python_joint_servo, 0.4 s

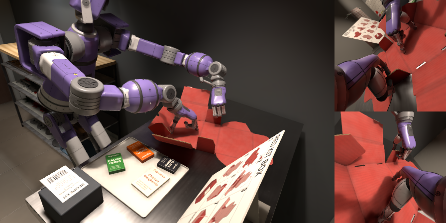R joints 102 23 -95 88 60 -47 33, 556 44 12, 1 1 -100, 74 68 1, 74, tips 15 -15 122, 15 104 124, 6 44 74, -10 40 66. L joints 92 33 -63 55 96 -61 -71, 660 185 40, 26 4 -97, -24 97 -2, 0, tips 18 -36 105, 21 -50 106, 6 -44 73, -10 -40 65. Torso joints 455. Base. Camera 818 -703 558, -37 78 -50, 89 46 5
right.servo_j([1.775, 0.400, -1.659, 1.537, 1.040, -0.817, 0.584])
right.gripper.move(0.074)
right.move_thumb(0.015, -0.015, 0.122)
right.move_index(0.015, 0.104, 0.124)
right.move_middle(0.006, 0.044, 0.074)
right.move_ring(-0.010, 0.040, 0.066)
left.servo_j([1.603, 0.583, -1.106, 0.966, 1.675, -1.069, -1.231])
left.gripper.move(0.000)
left.move_thumb(0.018, -0.036, 0.105)
left.move_index(0.021, -0.050, 0.106)
left.move_middle(0.006, -0.044, 0.073)
left.move_ring(-0.010, -0.040, 0.065)
torso.move(0.455)
base.move(0.000, 0.000, 0.000)

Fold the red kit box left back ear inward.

right.servo_j([1.755, 0.396, -1.672, 1.521, 1.035, -0.801, 0.569])
right.gripper.move(0.059)
right.move_thumb(0.012, -0.008, 0.123)
right.move_index(0.018, 0.092, 0.127)
right.move_ring(-0.010, 0.041, 0.066)
left.servo_j([1.603, 0.601, -1.107, 1.005, 1.668, -1.068, -1.207])
left.move_thumb(0.021, -0.057, 0.091)
left.move_index(0.023, -0.033, 0.092)
left.move_middle(0.006, -0.044, 0.069)
left.move_ring(-0.010, -0.040, 0.061)
